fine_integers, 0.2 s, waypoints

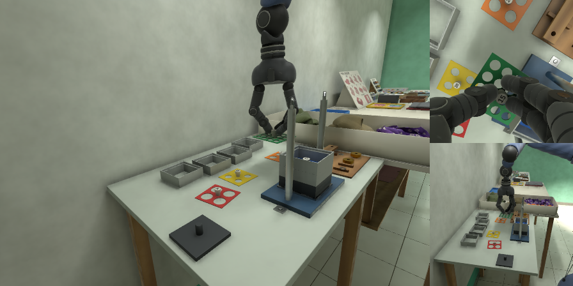R 707 -301 145, -3 0 -100, -100 3 3, 6, tips 0 -16 176, 15 9 177, -15 16 178. Camera 657 305 286, 34 -90 -29, -94 -33 -6
70743,-30062,14549,21706,-22340,-355,551,0,-1566,17637,1517,854,17720,-1517,1617,17814

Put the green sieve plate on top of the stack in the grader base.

68139,-26171,14951,21723,-22343,-421,249,0,-1390,17574,1517,900,17761,-1517,1347,17720
